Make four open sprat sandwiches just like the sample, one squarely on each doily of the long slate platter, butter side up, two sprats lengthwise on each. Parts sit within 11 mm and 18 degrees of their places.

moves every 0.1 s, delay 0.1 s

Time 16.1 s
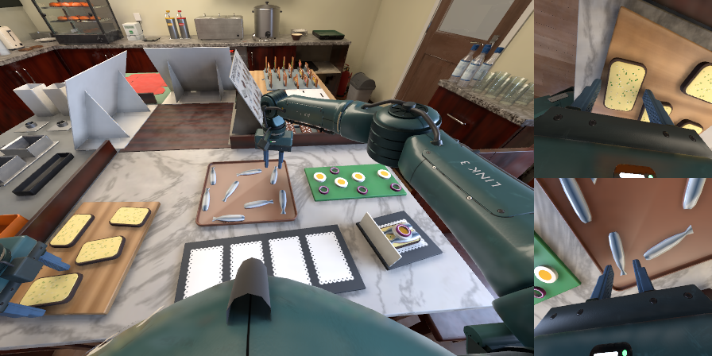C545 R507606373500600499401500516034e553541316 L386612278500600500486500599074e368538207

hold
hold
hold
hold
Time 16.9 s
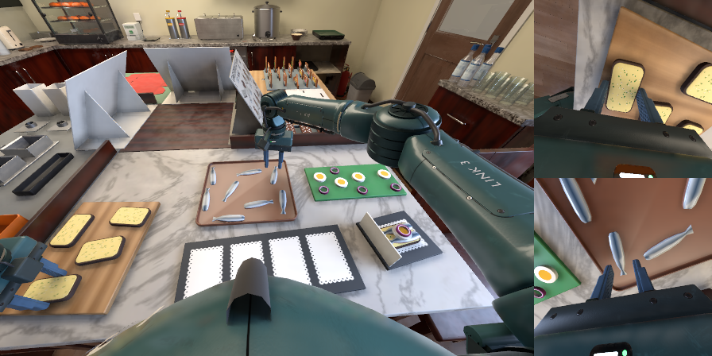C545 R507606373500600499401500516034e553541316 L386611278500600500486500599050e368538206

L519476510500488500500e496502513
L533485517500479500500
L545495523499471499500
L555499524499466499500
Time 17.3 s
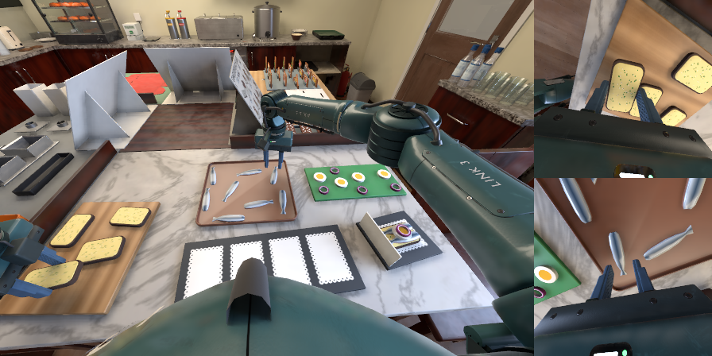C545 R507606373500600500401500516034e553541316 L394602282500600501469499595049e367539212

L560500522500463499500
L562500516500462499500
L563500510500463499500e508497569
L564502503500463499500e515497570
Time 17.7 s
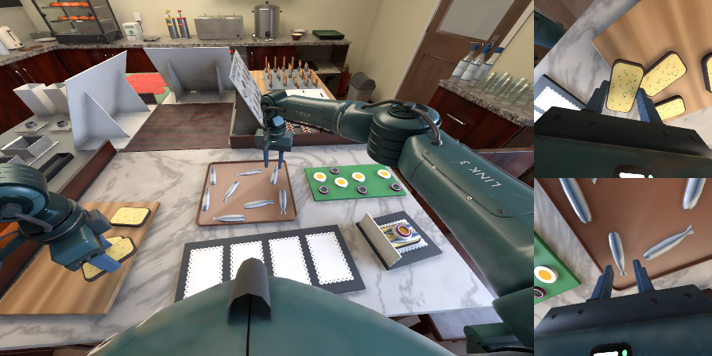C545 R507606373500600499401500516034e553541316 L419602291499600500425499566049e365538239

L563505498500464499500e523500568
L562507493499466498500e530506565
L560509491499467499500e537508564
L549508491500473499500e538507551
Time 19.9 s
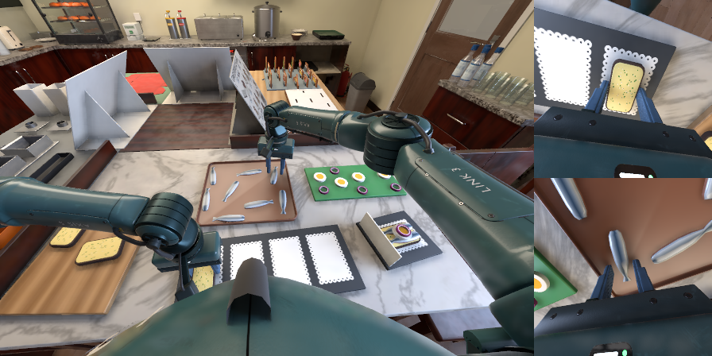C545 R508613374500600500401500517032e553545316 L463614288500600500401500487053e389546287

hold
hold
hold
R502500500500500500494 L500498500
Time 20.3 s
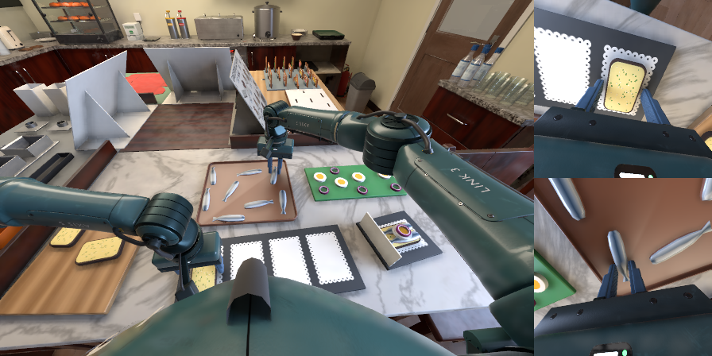C545 R508613374500600500401500517020e553545316 L463614288500600500401500487066e389546287

R501492500 L500491500
R500482499 L499481500
R495473493 L492474501
R490471484500498500500 L482473504500501500508
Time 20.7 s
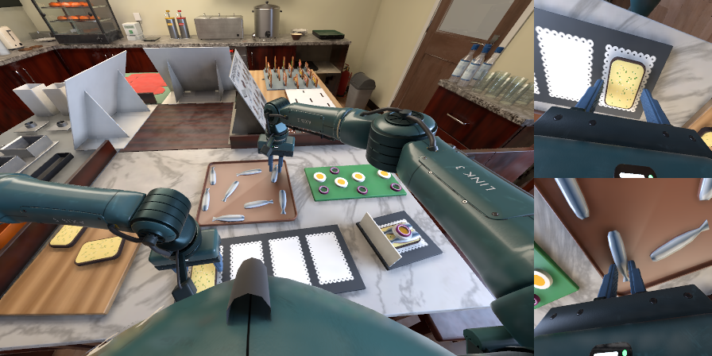C545 R509610373500600500401500517019e554543316 L463610288500600500401500487066e388544286

R483478472500497500500 L469482509500502500500
R477486461499496500500 L457492512
R473493453499495500500e505487500 L448498514500502501500e466493450
R470497450500495500500 L445500515500503501500
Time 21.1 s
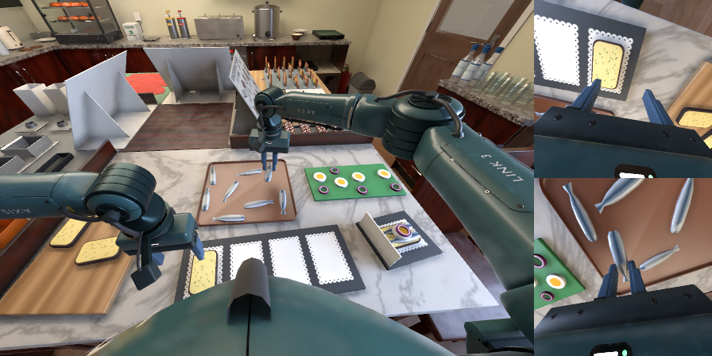C545 R502601362500600500401500513019e559536316 L450601292501600500401501488074e377539274

R470500448500495500500 L444500516
R470500448499494501500 L444500516501502500500
R469499447499494501500 L443500516501503501500
R470499449499495500500 L444500515500503501500
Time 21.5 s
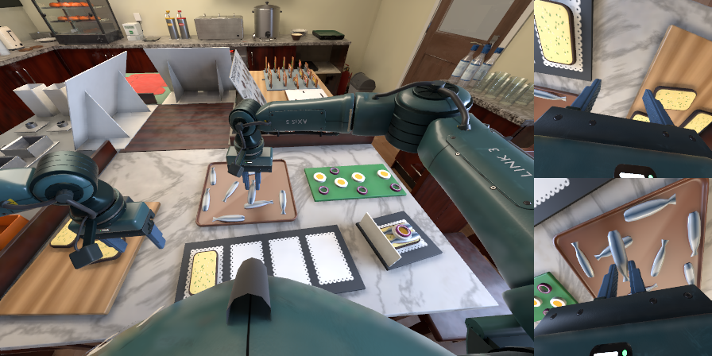C545 R487600337500600500400500504019e556533316 L423602299501600500400501492074e366538247

R470499449499495500500 L443500516500503501500
R470500449499494500500 L443500516
R470501448500494500500 L444502516501502501500
R470502448500495500500 L444504516501503500500
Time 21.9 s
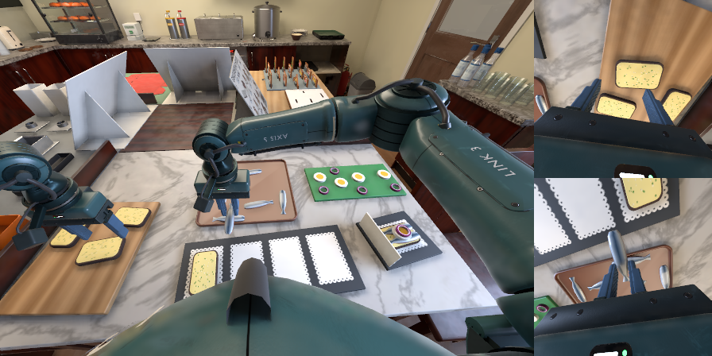C545 R474600316500600500400500496019e545532315 L399602305500600500400500496074e365538238

R472503452500495501500 L447506515500503500500
R476503459499495501500 L454506513500502501500
R482502467 L465503510
R487501477500498500500 L476502507501501501500
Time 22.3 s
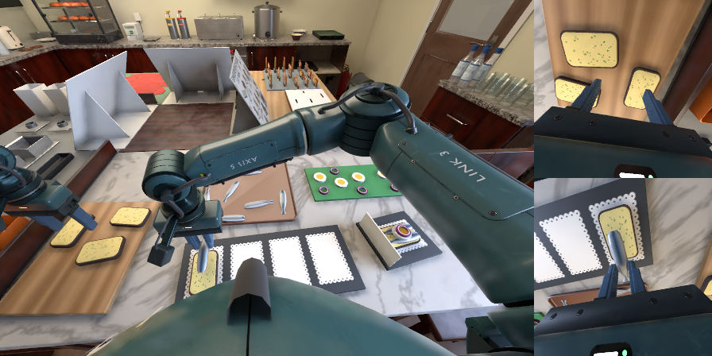C545 R464601298500600500401500489019e535533313 L379604311501600500400501499074e365539237

R492501486 L486501505
R496500494500499500500 L494500503
R499500498 L498500502
R499500499 L499500501
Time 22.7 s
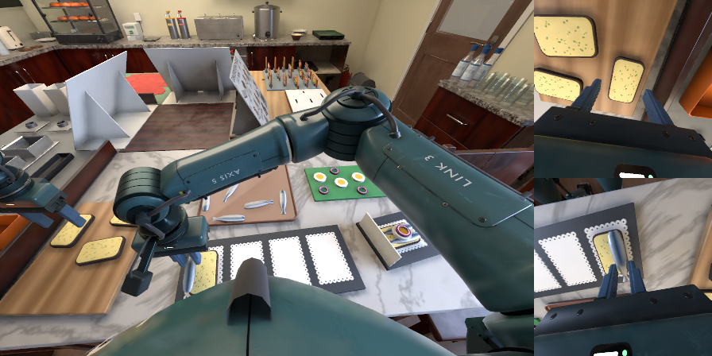C545 R460602291500600500401500487019e530533311 L372604313500600501400500500074e365539238

hold
hold
hold
R502509502500501500500 L499509500
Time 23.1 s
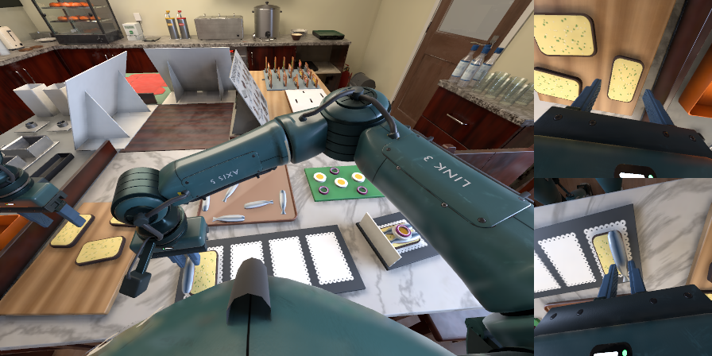C545 R459602291500600500401500487019e529533311 L372604313500600501400500500074e365539238

R503518504500502500500 L498518500
R502519504500502500500 L498519500
R501514502 L499514500
R500509500500501500500 L500508500500500500500
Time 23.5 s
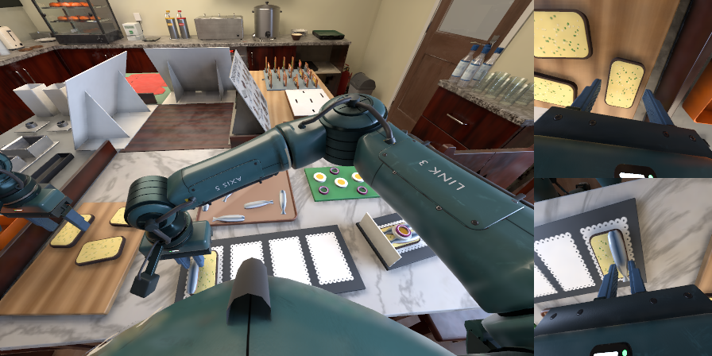C545 R460607292500600500401500489019e530536311 L371610313500600500400500500074e365539239

R500505500500501500510 L500505500500500500474
R500502501500500500506
hold
hold
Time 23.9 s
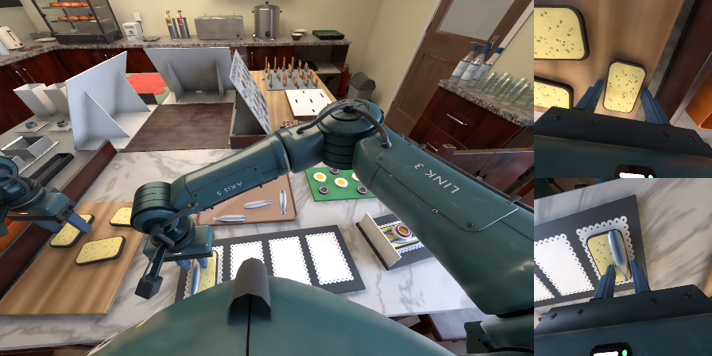C545 R460610292500600500401500490025e530538311 L371613313500600500400500500062e365540239

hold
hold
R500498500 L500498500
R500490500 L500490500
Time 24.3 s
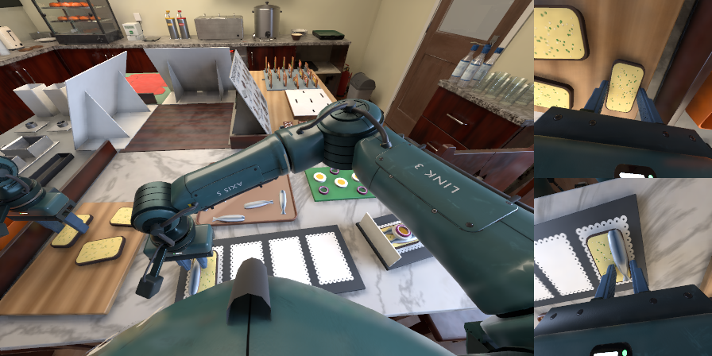C545 R460610292500600500401500490025e530537311 L371613313500600500400500500050e365540239

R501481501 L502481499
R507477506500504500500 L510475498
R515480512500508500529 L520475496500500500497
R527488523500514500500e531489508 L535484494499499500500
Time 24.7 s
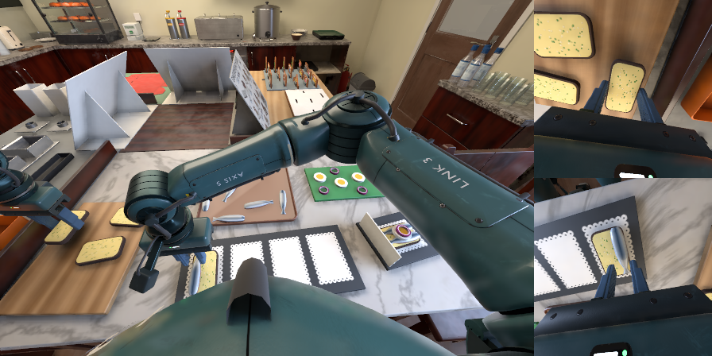C545 R462602294500600500400500494025e534533313 L374604312500600501400500500052e365539238

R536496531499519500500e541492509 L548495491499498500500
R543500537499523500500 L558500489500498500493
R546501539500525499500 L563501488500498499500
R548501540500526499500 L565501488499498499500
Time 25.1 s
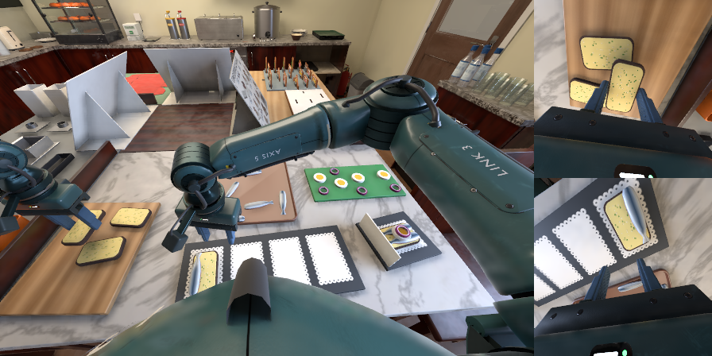C545 R478601308500600499403500523054e553531316 L395602308499600501400499497049e365539240

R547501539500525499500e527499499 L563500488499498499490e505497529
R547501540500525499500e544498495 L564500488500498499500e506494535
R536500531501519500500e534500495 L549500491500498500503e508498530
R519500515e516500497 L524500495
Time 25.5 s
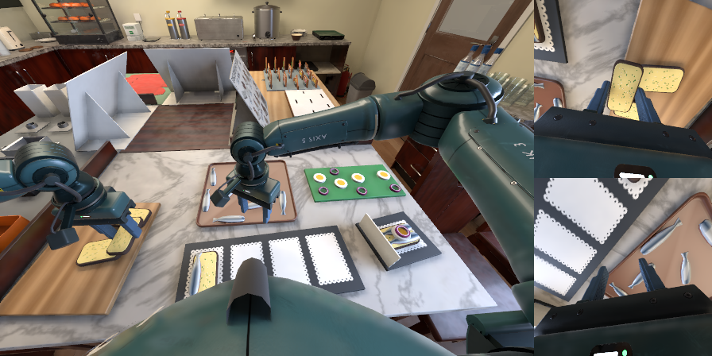C545 R498600324500600499418500557054e571530314 L422602303500600501400500495044e368538254

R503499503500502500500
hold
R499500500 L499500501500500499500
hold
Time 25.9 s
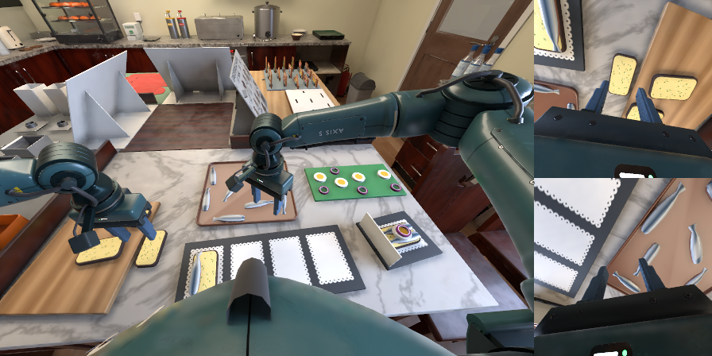C545 R501600326500600499420500560054e572529314 L425602303499600500400499494049e368538255

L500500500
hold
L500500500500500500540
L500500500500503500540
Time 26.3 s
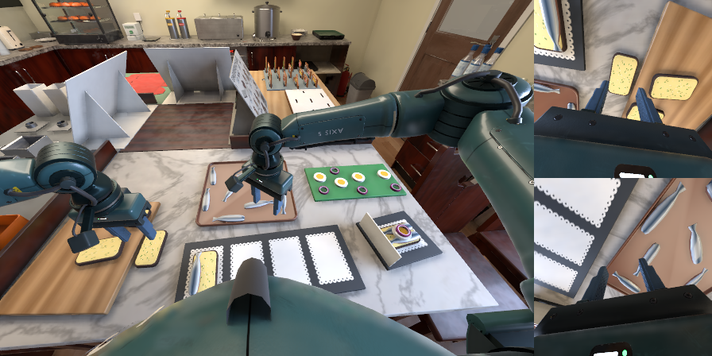C545 R500600326500600499420500560054e572529314 L425602303500600500400500494049e368538254

R500500500501500500500 L500500500500508500540
L500500500500516500540
L500500500500524500540
L501500500500531501532
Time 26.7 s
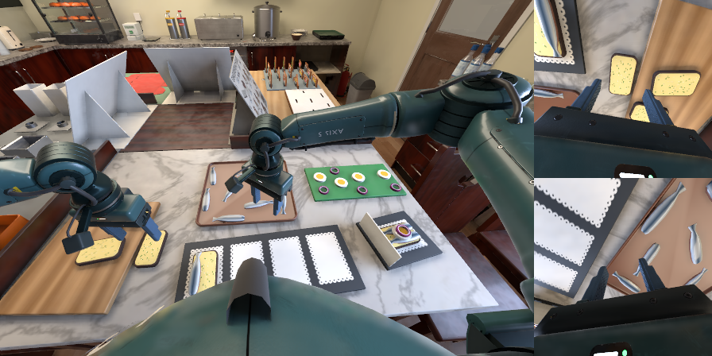C545 R500600326500600500420500560054e572529314 L425602303500600500401500511083e368538254

L501500500500538501500
L501500500500542500500
L500500500501544500500
L500500500501544500500e500497501
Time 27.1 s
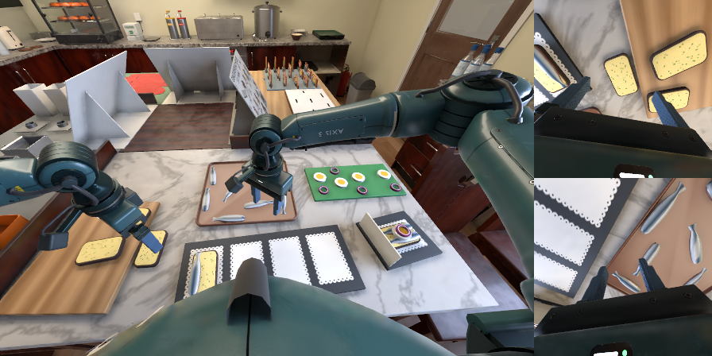C545 R500600326500600500420500560054e572529314 L426602303500600500417500556110e368538255

L501500500500541500500
L501500500500537500500
L501501500501531501500
L500508500501523501500
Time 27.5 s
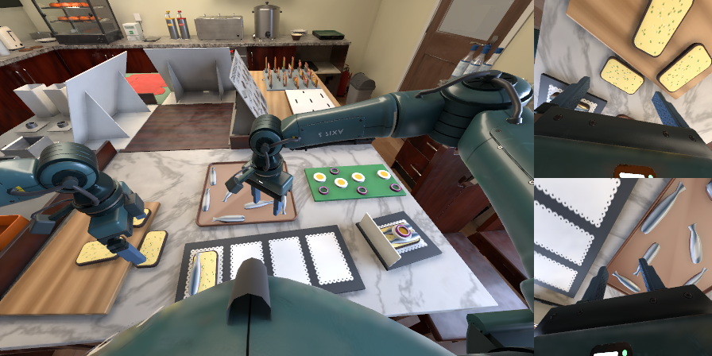C545 R500601326500600500420500560054e572529314 L426602303500600500464501593110e368538255

L501518500500515500500
L500524500500509500500
L500525500500506500500
L500521500500504500500
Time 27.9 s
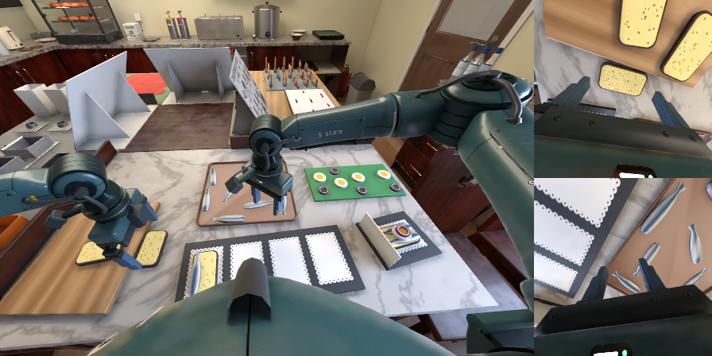C545 R500601326500600500420500560054e572529314 L426608303500600500490500599110e369540256

L500516500
L500511500
L500506500500500500474
hold
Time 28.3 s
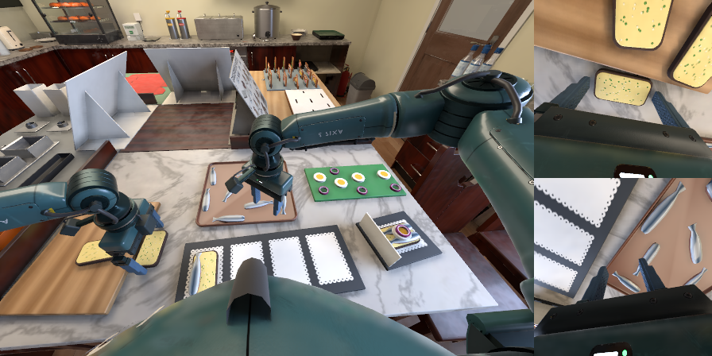C545 R500601326500600500420500560054e572529314 L426616303500600500494500600110e369542257

hold
hold
hold
hold
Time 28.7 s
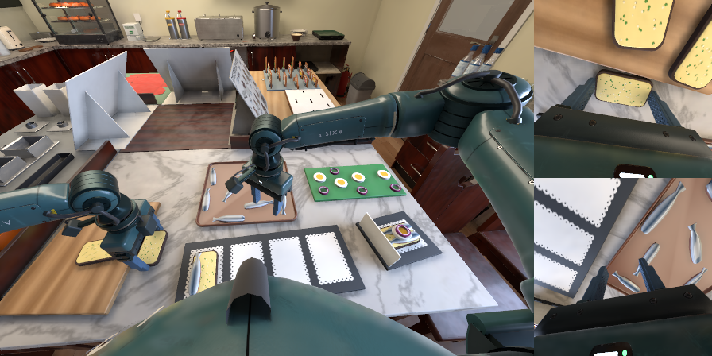C545 R500601326500600500420500560054e572529314 L426616303500600500494500600089e369543257

hold
R506500503 L500493500
R514500507 L501483500
R525500513500501500500 L508475500e500490503
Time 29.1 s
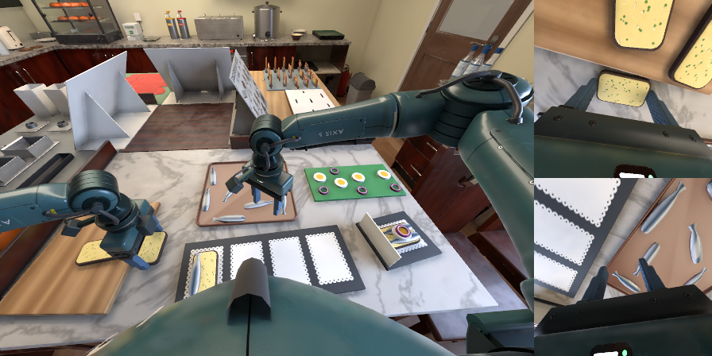C545 R502601327500600500420500560054e575529313 L426614303500600500494500600085e369542257

R535500518 L519472499500499500500
R544500523500501500500 L535475498
R548500524 L550482497
R549500525500501499500e520501491 L561490497499499500500e531496555
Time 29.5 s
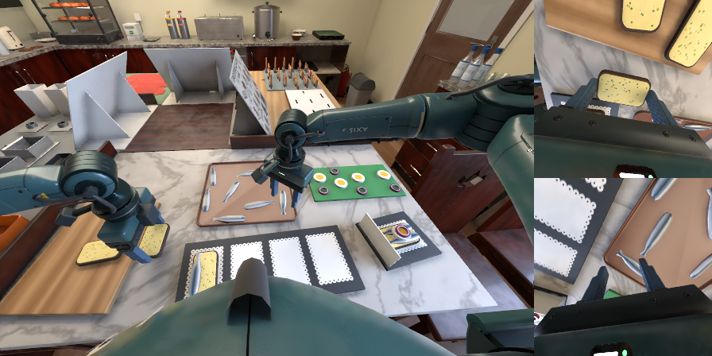C545 R515601333500600500421500561054e584530310 L434605303500600500493500600085e371539262

R549501525500502499500e527501486 L565497497e541498560
R550500525 L568500496499499499500e550500558
R550500525500501500500 L569500496500498499500
R549500525500502500500 L569500497
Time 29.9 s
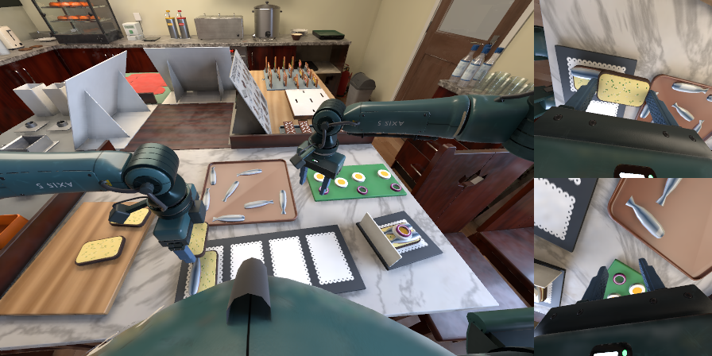C545 R536600344500600500422500563054e597530304 L461602301500600500491500600085e388538287

R548501525 L568500497500499499500
R550503525 L569499497499499499500
R549507524500501499500 L569499497
R545508523500502499500 L568502497500499500500
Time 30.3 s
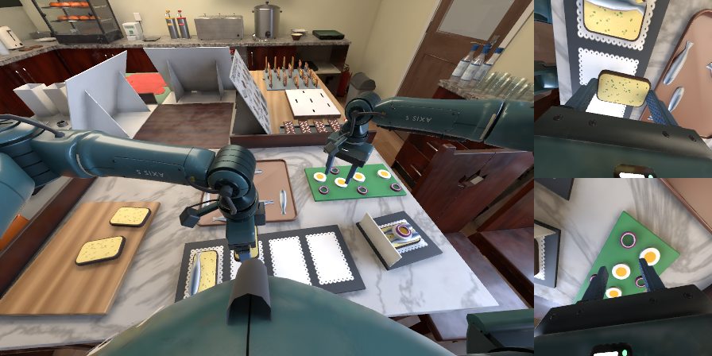C545 R558601354499600500423500564054e605532298 L491602300500600500489500599085e416540304

R540507521 L568505497
R533506516 L564508497500499499500
R524503512 L559509498500498499500
R514501508 L546508499
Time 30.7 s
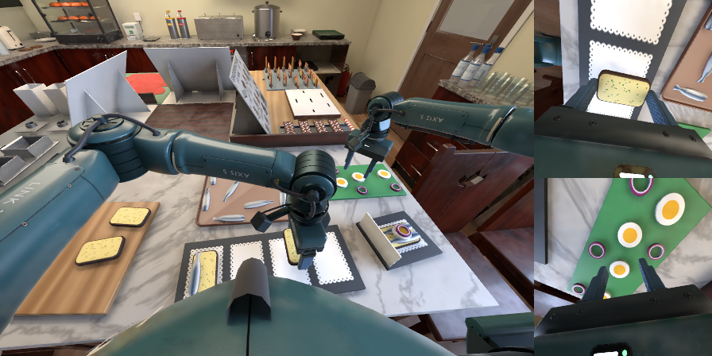C545 R576604363500600499424500565054e607535297 L523604298499600499487501599085e451543308

R507500504 L533505500
R503500502 L519502501
L510501501
R500500500
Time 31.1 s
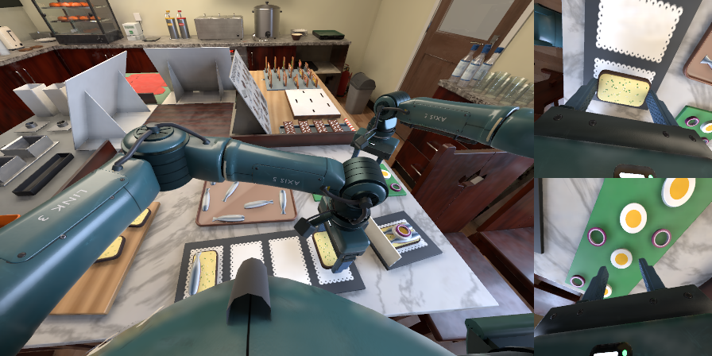C545 R579604365500600500424500565054e607535297 L535606298499600500487500599085e460544306

R500500500500501500500 L502500500
hold
hold
hold
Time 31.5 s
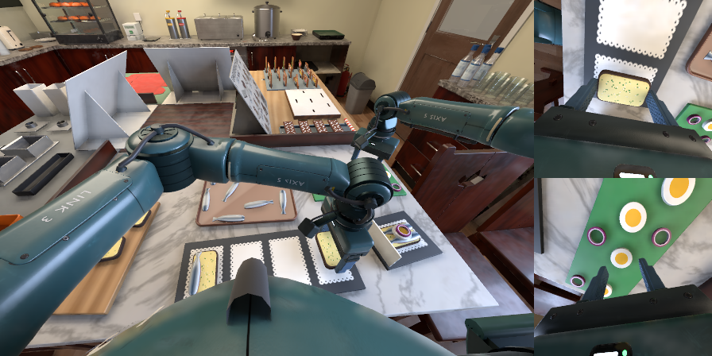C545 R580604365500600500425500566054e607535297 L536606298500600500487500599085e462544306

L500509500
L500518500
L500518500
L500514500
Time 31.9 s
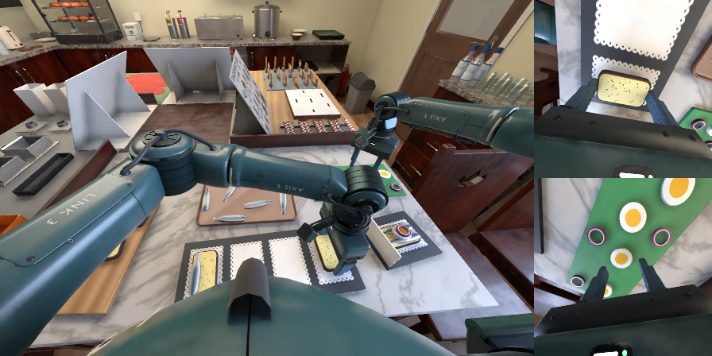C545 R580604365500600500425500566054e607535297 L536611298500600500487500599085e462546306

L500509500
L500504501500499500517
L500501501
hold
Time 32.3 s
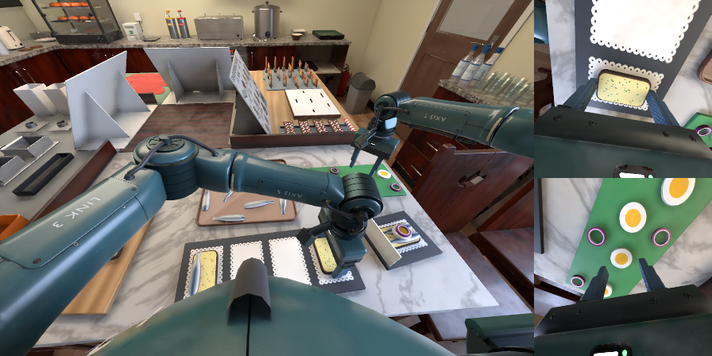C545 R580604365500600500425500566054e607535297 L536614298500600500486500599092e462548305

hold
L500499500
L500491500
L499481501
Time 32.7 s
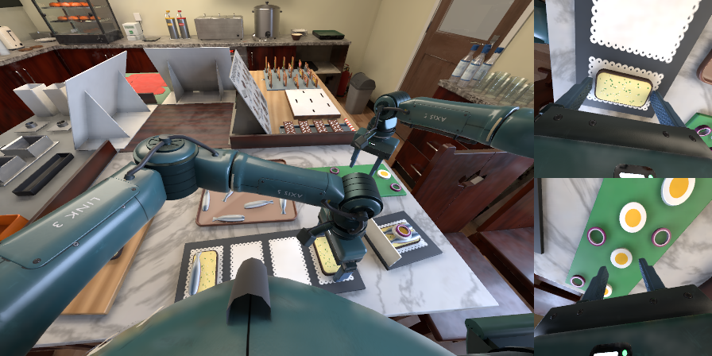C545 R580604365500600500425500566054e607535297 L536612298500600500486500599102e462547305

L494475506
L487476513500500500460
L477485523500499500460
L468495532500498500460
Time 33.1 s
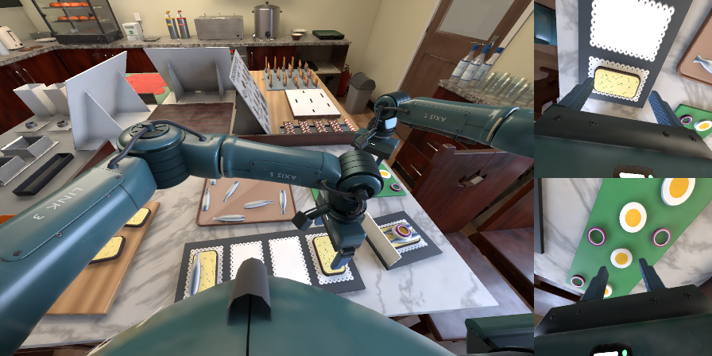C545 R579604365500600500425500566054e607535297 L531603304500600500485500599088e455542307

L463500537500498500460
L459501541500498500460
L459504542500497500465
L459507542500497500500
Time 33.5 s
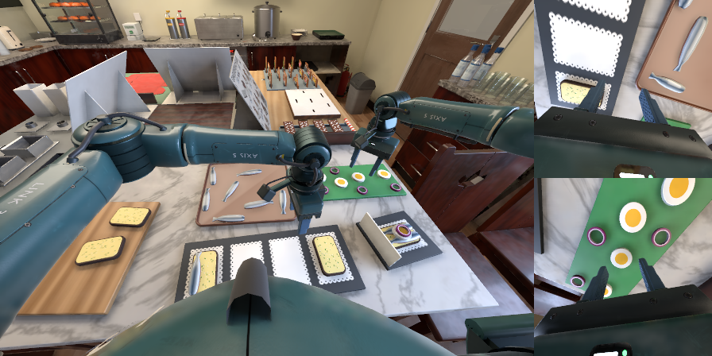C545 R580604365500600500425500566054e607535297 L516604318500600500482500598056e444542308

L462509537500498500500
L466508534501498500500
L474506526
L482503518500499500500
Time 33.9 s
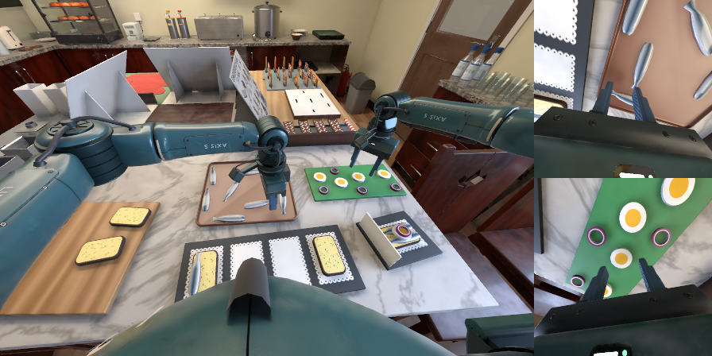C545 R580604365500600500425500566054e607535297 L501607334501600500479500598035e431543308

L490501511
L495500506
L498500503
L499500501
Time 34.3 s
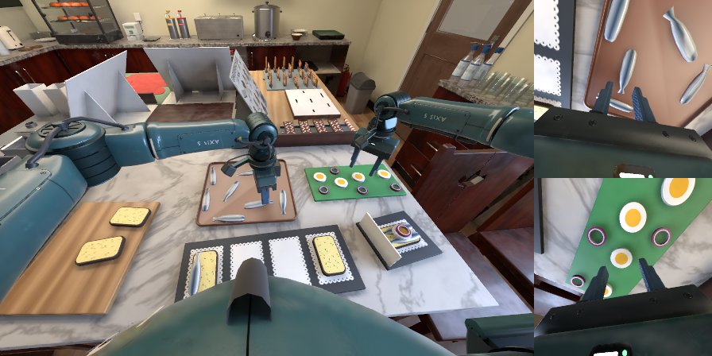C545 R580604365500600500425500566054e607535297 L496608338501600499478501598035e428544307

hold
hold
hold
L501509501
L501517501
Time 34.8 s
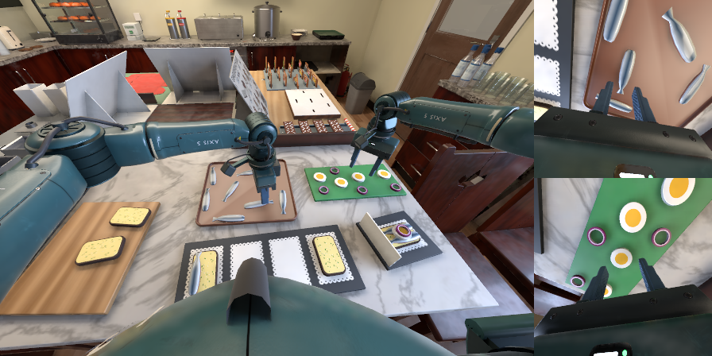C545 R580604365500600500425500566054e607535297 L496608338501600500478500598035e428544307

L501518500
L500514500
L500509500
L500505500500500500482
